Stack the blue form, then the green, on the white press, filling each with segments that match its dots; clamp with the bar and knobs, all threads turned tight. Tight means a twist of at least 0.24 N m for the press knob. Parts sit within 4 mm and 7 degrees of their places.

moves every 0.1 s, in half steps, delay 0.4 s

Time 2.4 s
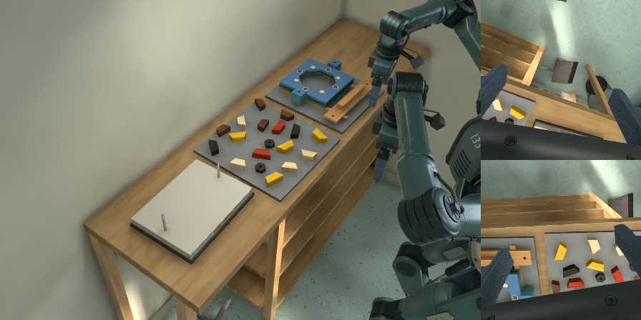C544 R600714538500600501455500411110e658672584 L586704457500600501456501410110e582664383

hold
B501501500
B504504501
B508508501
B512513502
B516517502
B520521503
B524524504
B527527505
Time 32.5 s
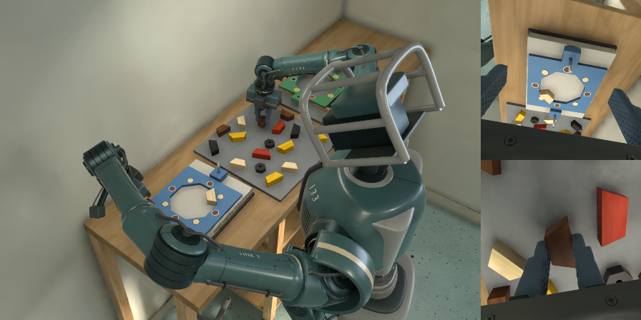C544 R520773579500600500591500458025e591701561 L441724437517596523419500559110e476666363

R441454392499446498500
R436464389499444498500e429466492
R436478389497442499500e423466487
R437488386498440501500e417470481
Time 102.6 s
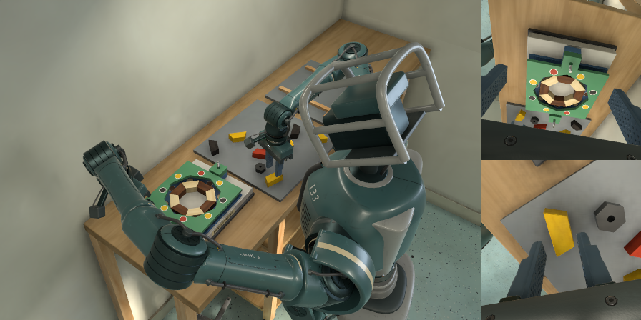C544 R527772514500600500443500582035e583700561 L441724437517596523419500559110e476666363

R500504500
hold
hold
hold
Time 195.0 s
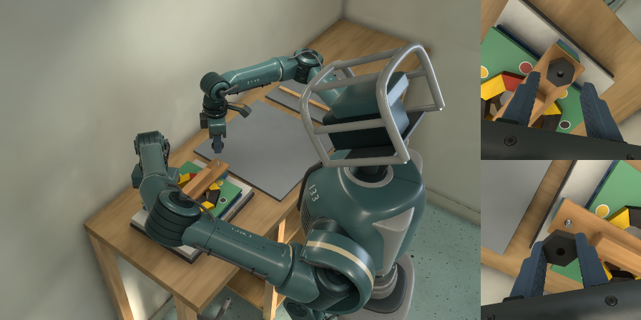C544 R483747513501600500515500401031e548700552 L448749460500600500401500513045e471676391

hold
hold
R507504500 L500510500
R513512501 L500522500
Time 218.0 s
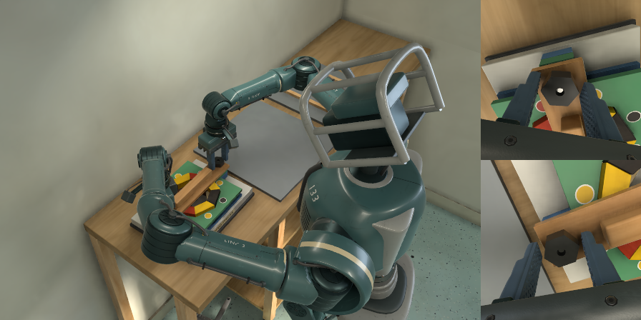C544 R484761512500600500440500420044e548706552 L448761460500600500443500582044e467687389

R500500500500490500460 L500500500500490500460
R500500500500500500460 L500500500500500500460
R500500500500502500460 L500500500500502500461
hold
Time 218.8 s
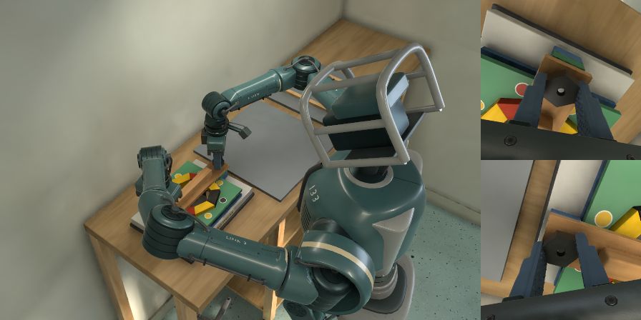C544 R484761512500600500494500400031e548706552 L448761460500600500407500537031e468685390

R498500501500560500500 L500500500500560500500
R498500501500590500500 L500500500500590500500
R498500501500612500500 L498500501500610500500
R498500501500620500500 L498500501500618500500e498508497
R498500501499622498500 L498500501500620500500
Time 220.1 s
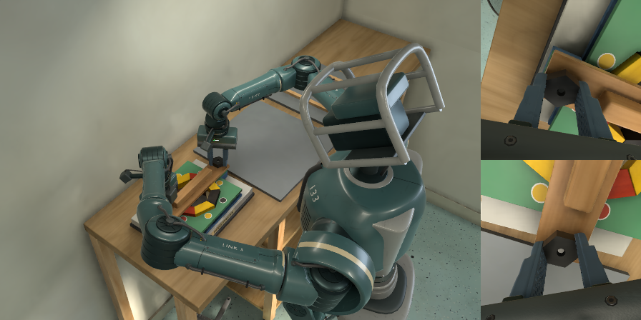C544 R484761512499600501402499520031e548706552 L448761459500600499550501587031e466691388

R500500500497620499500 L501500504501618497500
R500500500497620499500e501496502 L501500504501620497500
R500500500497620499500 L501500504501620497500
R500500500497620499500 L501500504501620497500
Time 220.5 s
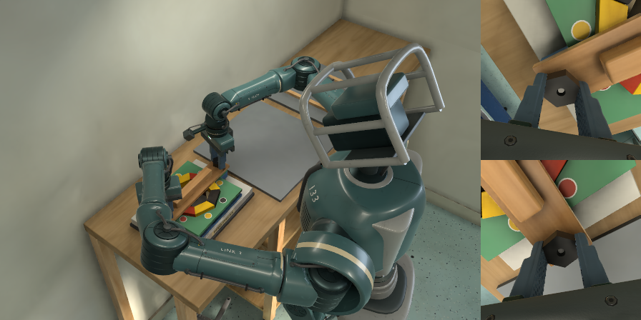C544 R484761512499600501452499588031e548706552 L448761459499600500598501517031e466693387

R500500500497620499500 L501500504499620498500
R500500500497620499500 L502498503499620498500e499504503
R500500500498620501500 L502498503499620498500
R500500500498622501500 L502498503499622498500
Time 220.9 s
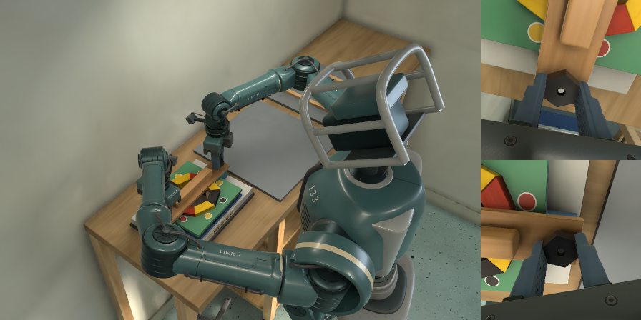C544 R484761512500600501537499593031e547706552 L448761459499600500577501436031e465696387

R500500500498620501500 L502498503499622498500
R500500500498612501500 L502498503499612498500
R500500500498588501500 L501498502499588498500
R500500500498560501500 L501498502500560500500
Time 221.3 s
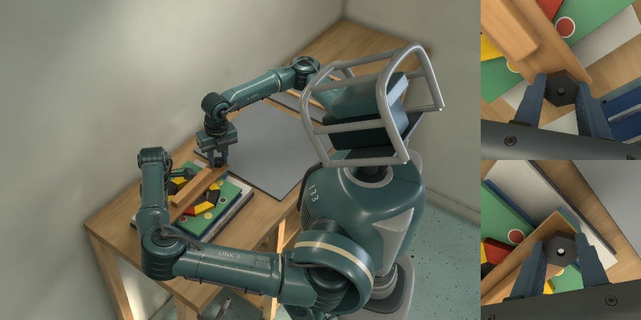C544 R484761512501600501595499532031e547706552 L448761459499600501501501400031e465697386

R500500500498530501500 L501498502498530501500
hold
hold
R500500500498500501513 L501498502498500501513
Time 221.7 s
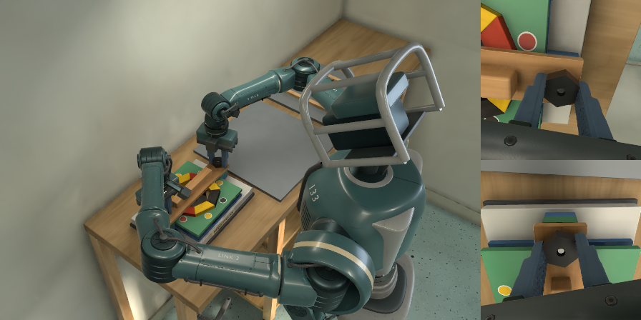C544 R484761512501600501590500456031e547707552 L448761460500600501430500428031e465699386

hold
hold
hold
R499500498500498500500 L499502498499498498500
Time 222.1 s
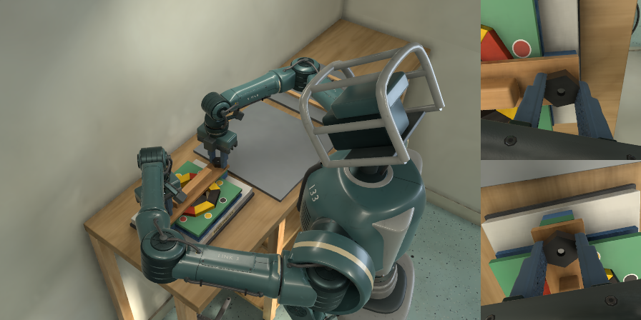C544 R484761512501600500583500445031e547707552 L448761460500600501421500438031e465699386

R500500500501480502500e502494499 L499500498500480500500e501490502
R500500500501456502500 L502500499500456500500
R500500500500424500500 L502500499500424500500
R500500500500398500500 L500500500500398500500
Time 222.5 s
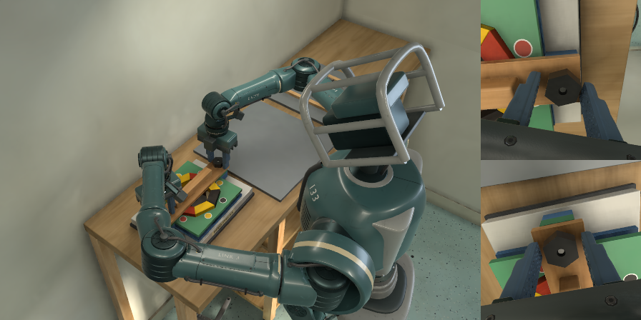C544 R484761512500600500583500445044e548707552 L448761460500600500421500438044e465699387

R500500500500386500500 L498500501500384500500
R500500500500380500500e501494502 L500500500500380500500
R500500500498378501500 L500500500500380500500
R500500500498378501500 L500500500500380500500
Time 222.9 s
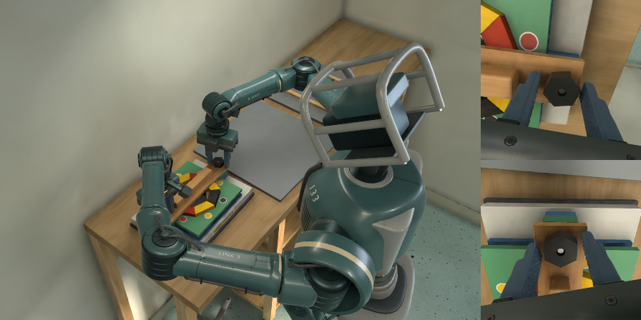C544 R484761512500600500596500473044e548707552 L448761460500600500444500417044e465698387

R500500500501380502500 L500500500500378500500e501488502
R500500500501380502500 L502500499500380500500
R500500500500380500500 L500500500500380500500
R500500500500380500500 L500500500500380500500
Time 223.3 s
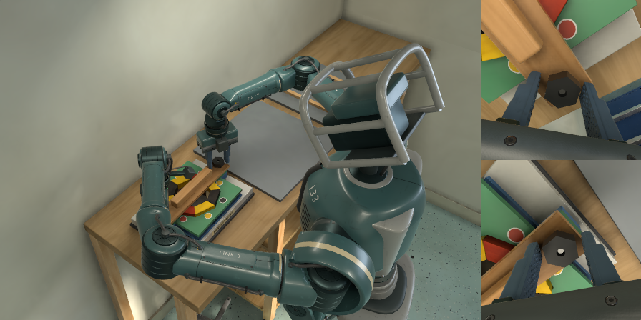C544 R484761512500600500584500555044e548706552 L448761460500600500525500403044e465697387

R500500500498382501500 L500500500500382500500
R500500500498380501500 L500500500500380500500e502486503
R500500500501380502500 L500500500500380500500
R500500500501380502500e501492502 L500500500500380500500
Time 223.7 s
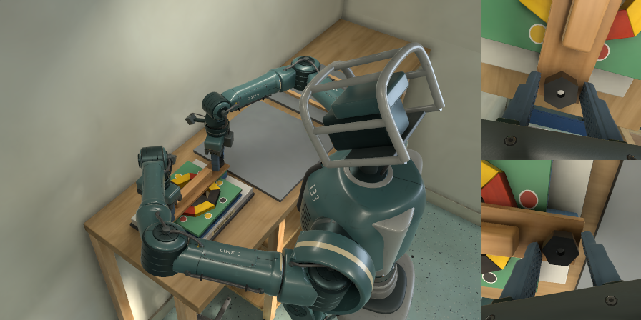C544 R484761512500600500511500599044e548706552 L448761460500600500591500458044e465695387

R500500500500382500500 L502500499500382500500
R500500500500382500500 L500500500500382500500
R500500500500378500500 L500500500500378500500
R500500500498378501500 L500500500499378498500e505482507
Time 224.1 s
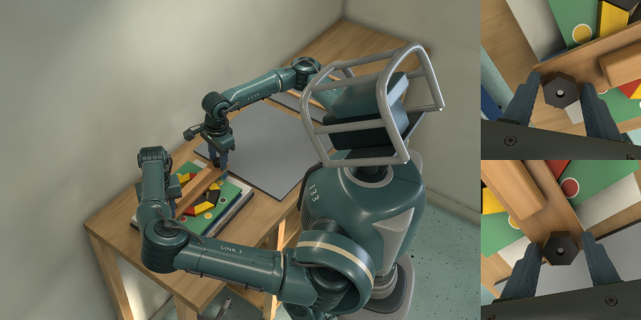C544 R484761512500600500431500573044e548707552 L448761460500600500590500543044e466693388

R500500500498380501500 L500500500499380498500
R500500500501380502500 L498500501498380501500
R500500500501380502500 L500500500498380501500
R500500500500382500500e501492502 L500500500500382500500
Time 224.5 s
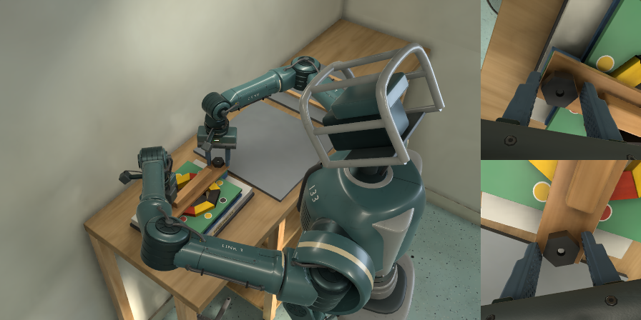C544 R484761512500600500400500494044e548706552 L448761460500600500526500597044e466691388

R500500500500400500500 L500500500500400500500
R500500500500424500500 L500500500500424500500
R500500500500458500500 L500500500500456500500
R500500500500482500460 L500500500500482500460
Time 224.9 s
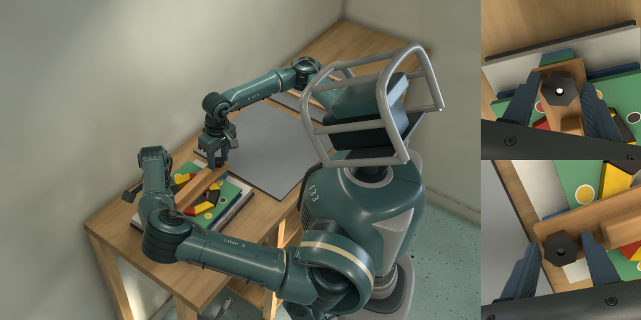C544 R484761512500600500440500420044e548707552 L448761460500600500442500582044e467687390

R500500500500496500460 L500500500500498500460
R500500500500500500460 L500500500500502500460
hold
R500500500500504500500 L500500500500502500500
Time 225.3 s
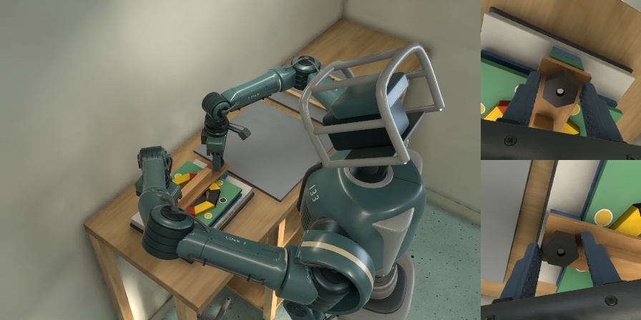C544 R484761512500600500492500400044e548706552 L448761460500600500408500538044e468685390

R500500500500520500500 L500500500500520500500
R500500500500544500500 L500500500500544500500
R500500500500574500500 L500500500500574500500
R500500500500600500500 L498500501500600500500
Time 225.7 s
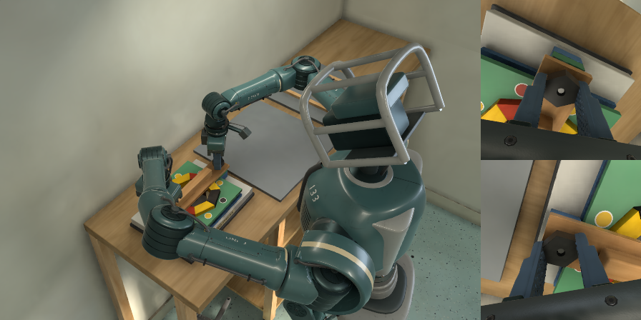C544 R484761512500600500494500400031e548706552 L448761460500600500407500537031e468685390

R500500500499614498500 L498500501500614500500
R500500500499618498500 L498500501500618500500
R500500500499618498500 L498500501502616499500e498508497
R500500500499618498500e497492499 L498500501502616499500
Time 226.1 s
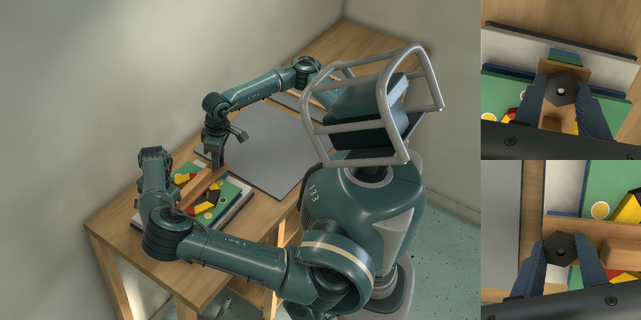C544 R484761512500600500465500406031e548706552 L448761460500600500422500563031e467687390

R500500500499616498500 L498500501502616499500
R500500500499618498500 L499500503502620499500
R500500500499618498500 L498500504502618499500
R500500500499618498500 L498500504502618499500
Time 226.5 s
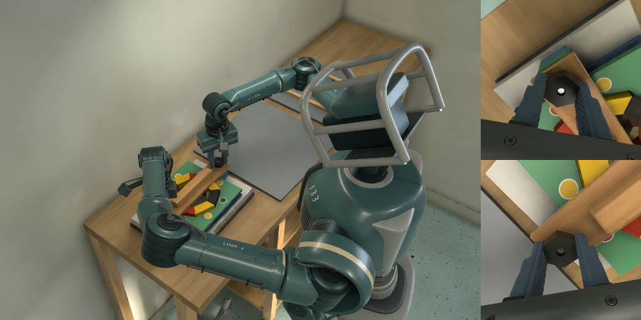C544 R484761512499600500407499464031e548707552 L448761459500600500495500600031e467689389

R500500500497618499500 L498500504502618499500
R500500500497618499500 L499500503502618499500
R500500500497618499500 L501500504500618500500
R500500500497616499500e501496502 L501500504499616498500e501502504
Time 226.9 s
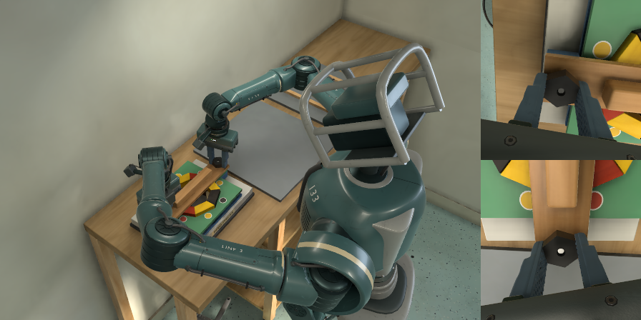C544 R484761512499600501411499546031e548706552 L448761459500600500572500570031e466692388

R500500500497616499500 L501500504499618498500
R500500500497616499500 L501500504499616498500
R500500500497598499500 L501500504499596498500
R500500500497574499500 L501500504499574498500
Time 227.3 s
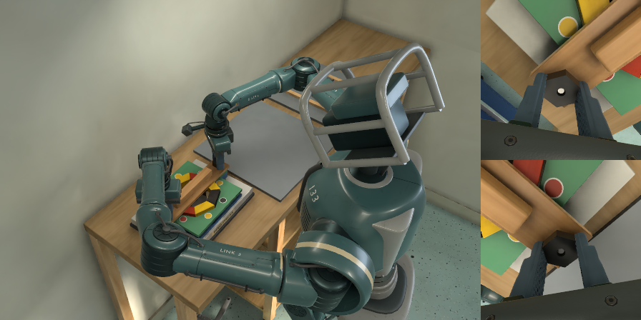C544 R484761512500600501476499597031e547707552 L448761459499600500600501492031e465695387

R500500500497542499500 L502500503499544498500
R500500500498516501500
hold
hold
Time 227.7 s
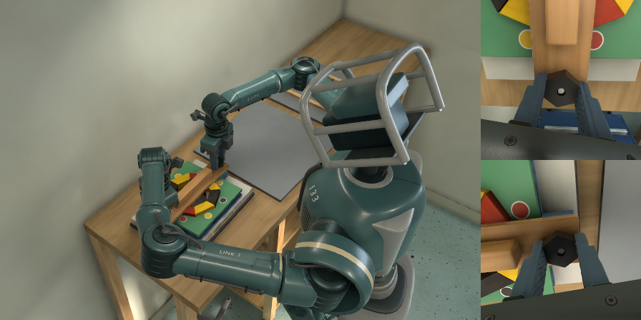C544 R484761512500600501553499584031e547706552 L448761459499600500564500423031e465696387

R500500500498518501500 L502500503499518498500
R500500500498538501500 L502500503499538498500
R500500500498558501500 L502500503499558498500
R500500500498574501500 L502500503499574498500
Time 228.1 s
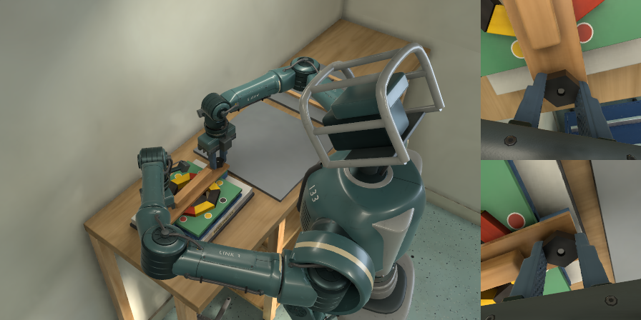C544 R484761512500600501568499573031e547707552 L448761459499600500548500412031e465696387

R500500500498582501500e504498502 L502500503499582498500
R500500500498582501500 L502500503499582498500
R500500500498568501500 L502500503499568498500
R500500500498550501500 L502500503499552498500
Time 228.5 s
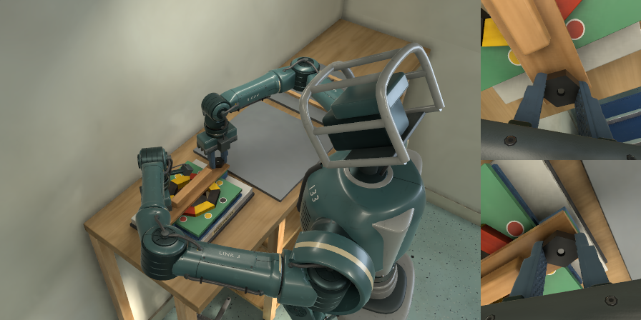C544 R484761512500600501584499554031e547707552 L448761459499600500525500403031e465697387

R500500500498528501500 L501500502499528498500
hold
hold
R500500500498518501500 L501500502500512500500
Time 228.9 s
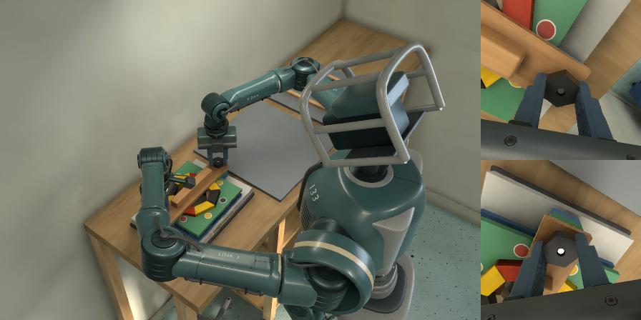C544 R484761512501600501600499502031e547707552 L448761459500600500471500404031e465698387

R500500500498540501500 L501500502500526500500
R500500500498562501500 L501500502500540500500
R500500500498576501500e501494502 L501500502500546500500
R500500500498570501500 L501500502500542500500e501496504
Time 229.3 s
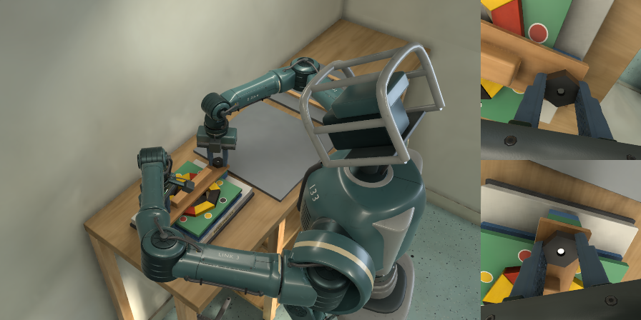C544 R484761512501600501599499489031e547707552 L448761459500600500460500409031e465698387

R500500500498554501500 L501500502500534500500
R500500500498530501500 L501500502500520500500
hold
hold
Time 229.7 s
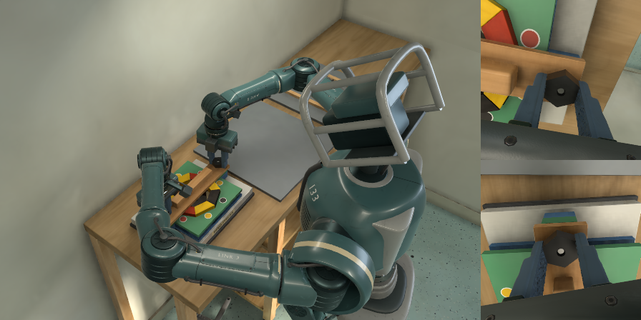C544 R484761512501600501587500451031e547707552 L448761459500600500439500421031e465699387

R500500500498502501513
hold
hold
hold
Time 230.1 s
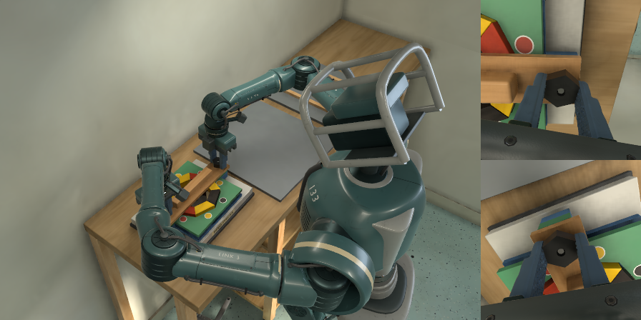C544 R484761512501600500573500432031e547706552 L448761460500600500429500430031e465698387

R500500500500496500500
R500500500500476500500
R500500500501452502500
R500500500501422502500
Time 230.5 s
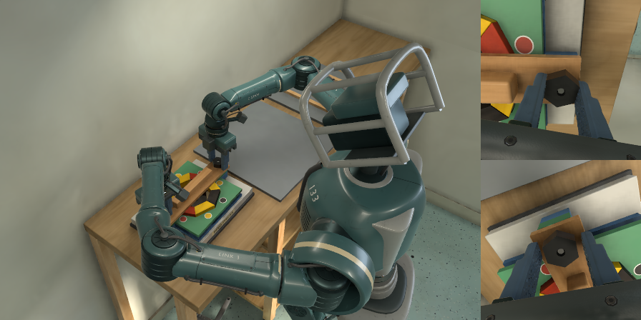C544 R484761512500600500573500431044e548706552 L448761460500600500428500430031e465698387

R500500500500400500500
R500500500500388500500
R500500500500384500500
R501500502500384500500
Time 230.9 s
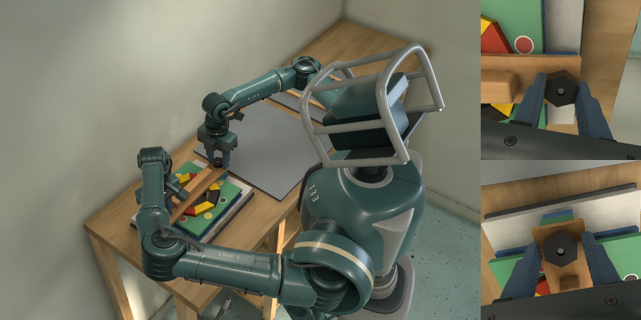C544 R484761512500600500587500451044e548706552 L448761460500600500428500430031e465698387

R500500500500386500500
R500500500499386503500
R500500500499390503500e500494500
R499500503500408500500
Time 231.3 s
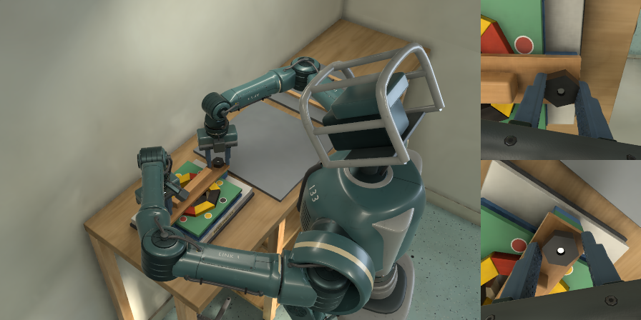C544 R484761512500600500595500530044e548707552 L448761460500600500428500430031e465698387

R498500501500432500500
R500502500500462500500
R500500500500488500460
R501500502500500500460
